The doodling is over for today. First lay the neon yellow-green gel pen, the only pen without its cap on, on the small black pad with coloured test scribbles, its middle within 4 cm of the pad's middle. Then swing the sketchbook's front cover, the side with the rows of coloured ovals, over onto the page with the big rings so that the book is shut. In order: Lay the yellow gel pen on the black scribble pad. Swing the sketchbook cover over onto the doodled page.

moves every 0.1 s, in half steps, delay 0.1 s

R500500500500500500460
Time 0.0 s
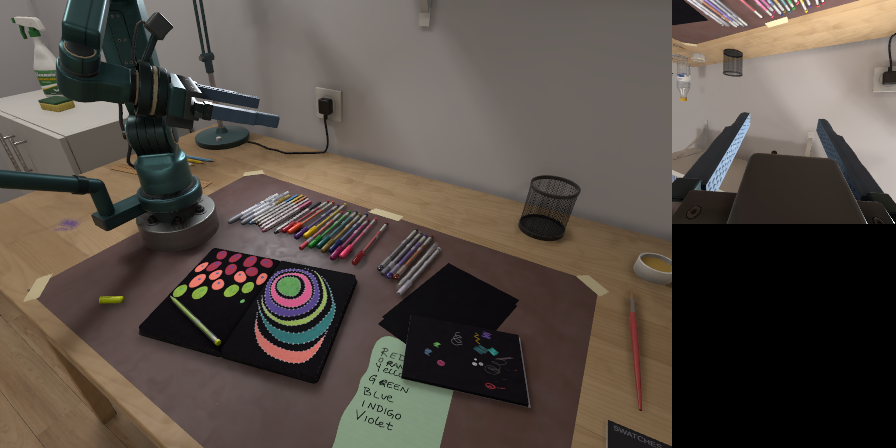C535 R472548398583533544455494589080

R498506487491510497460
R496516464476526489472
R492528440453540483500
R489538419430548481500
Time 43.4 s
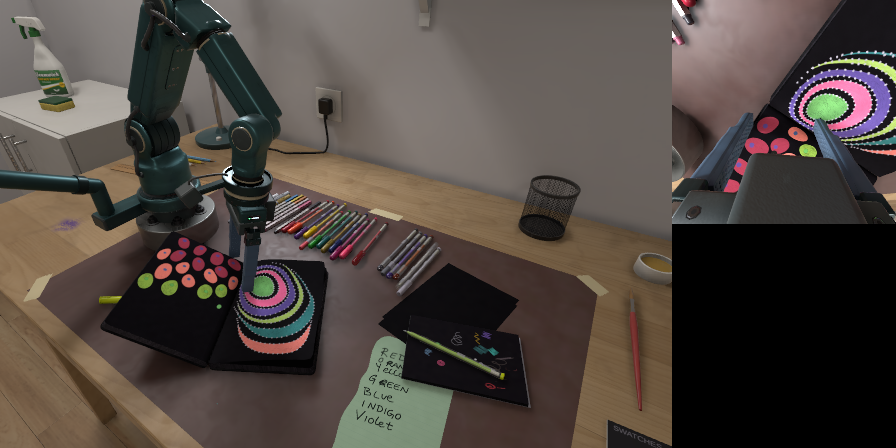C535 R457606370477597502541511410072

hold
hold
hold
R492520505512496507505
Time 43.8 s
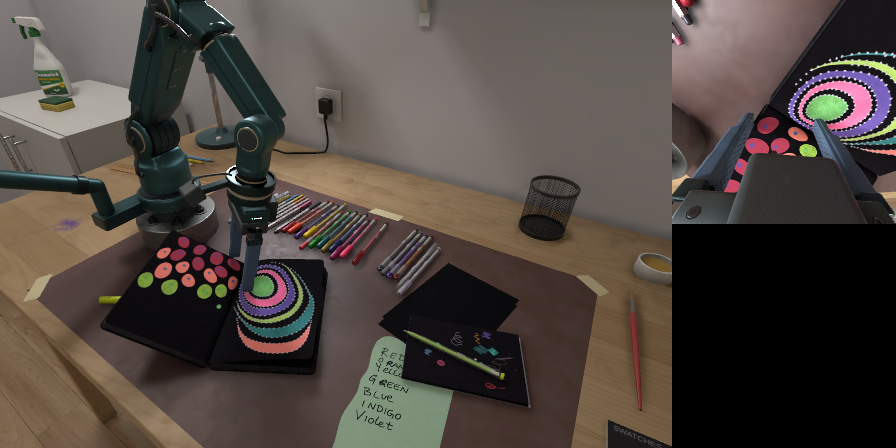C535 R457606370475597501541512410071

hold
R494520506511494506500
hold
hold
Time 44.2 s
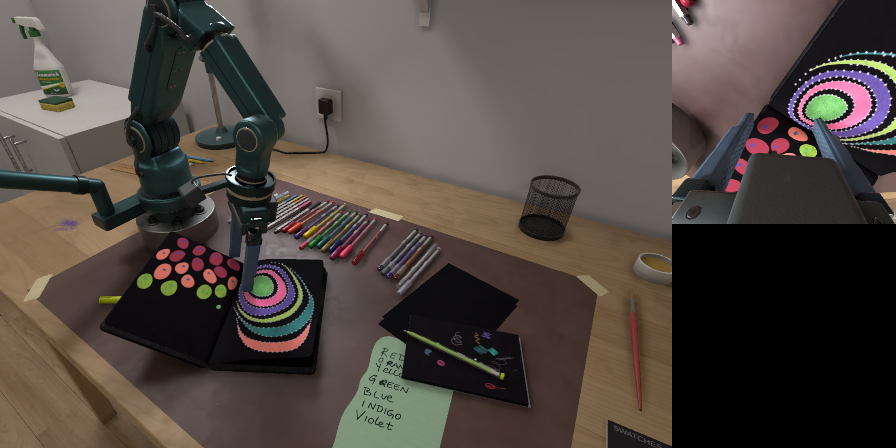C535 R457606370475597502541512409071

hold
hold
R494520506511496506496
R493520508511498506500
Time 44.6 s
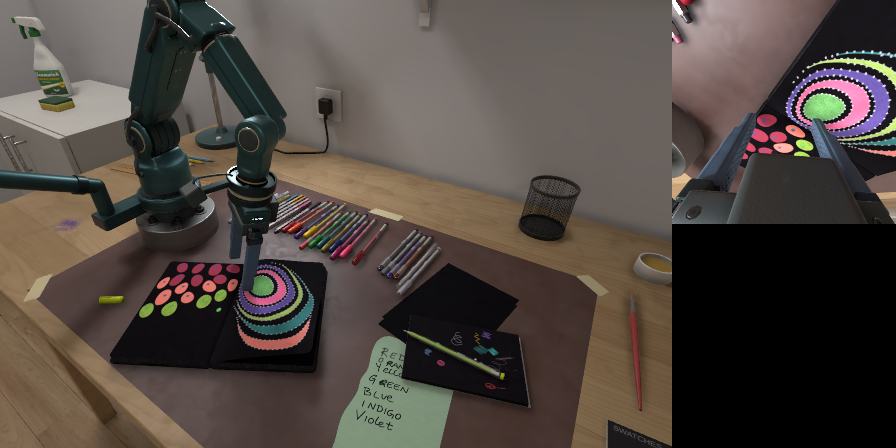C535 R457606369475597501542512410066

R491518507511498506497
R493518508510500512500
R495514509512500521497
R497512509511502529500
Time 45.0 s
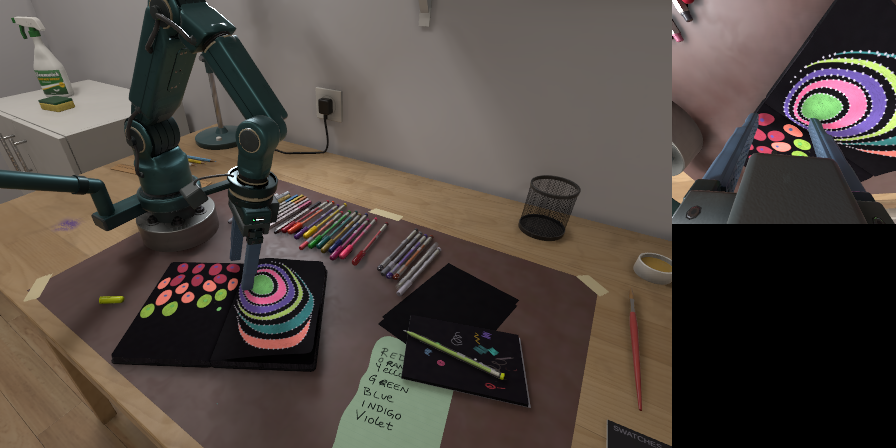C535 R458606369473596502543514411057

R497510509509504533500
R499510508509506533500
R502510507508508531500
R502508505511508529500
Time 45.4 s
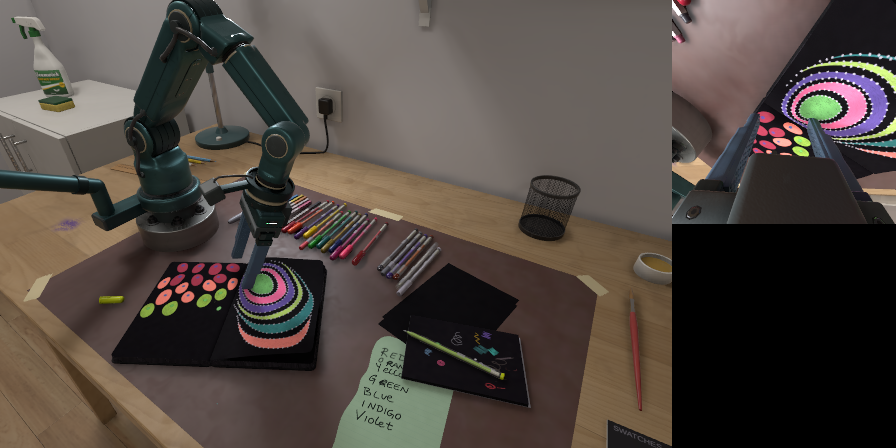C535 R458605369458591504538521410057

R504508506512510526500
R504508506515510524500
R506508506515512523500
R506510506513512522500
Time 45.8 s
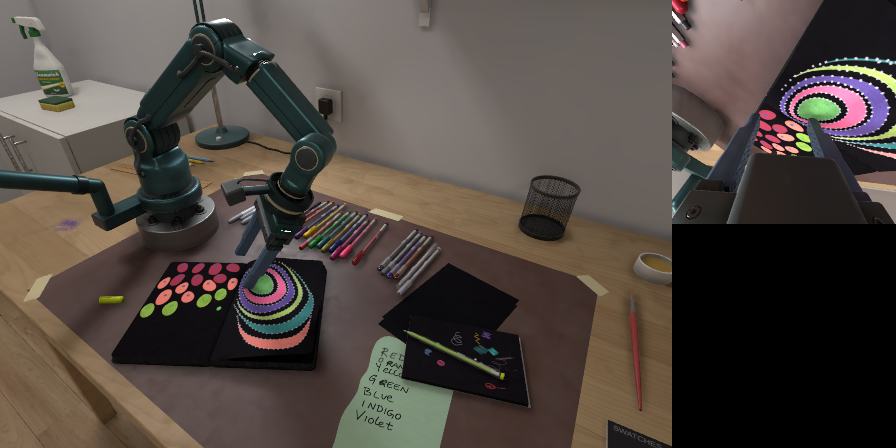C535 R459604369445583509529529409056

R507510505512514521500
R509512505508516520500
R509514503506516519500
R511514504505518517500
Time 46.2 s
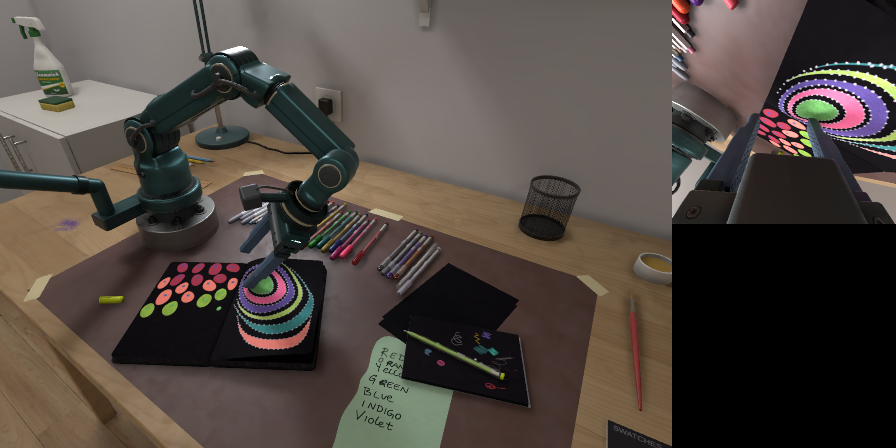C535 R460603369437576515519534408056

R512516502503518516500
R513510500497516501500
R513502498492510487500
R515498499490504469500
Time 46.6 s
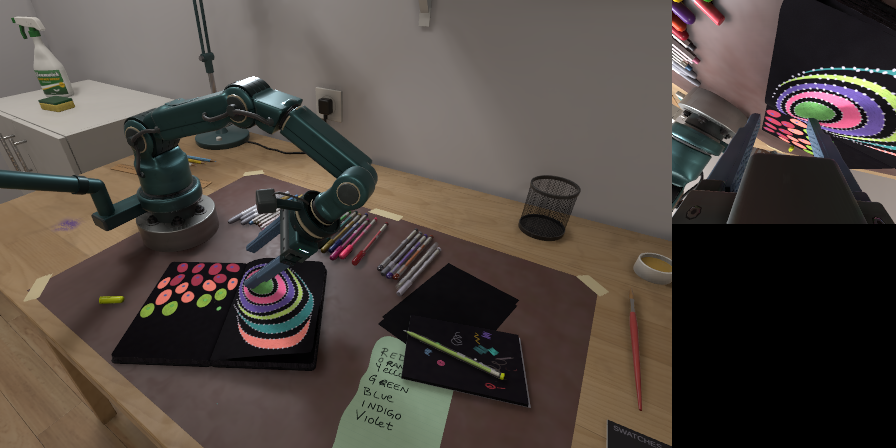C535 R462603369431569521506534406055

R515498499491502461500
R519500505484500467500
R525504513471498481500
R536506524459498496500
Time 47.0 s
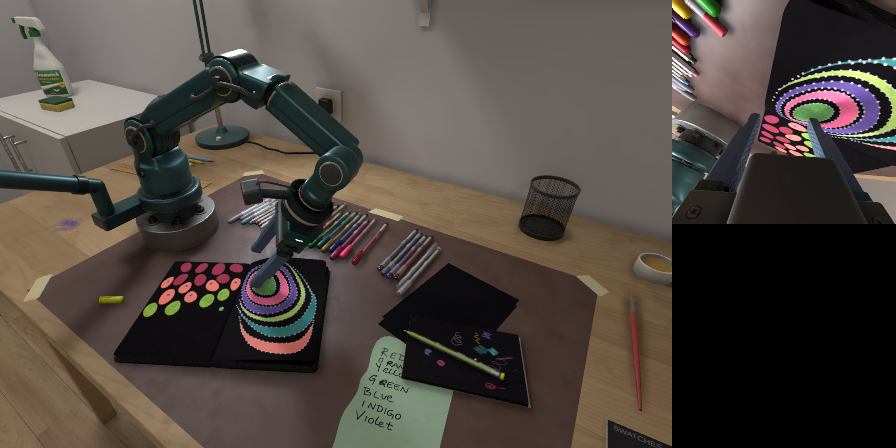C535 R464603369445582517509527404057

R543508528454500503500
R536508524465500502500
hold
hold
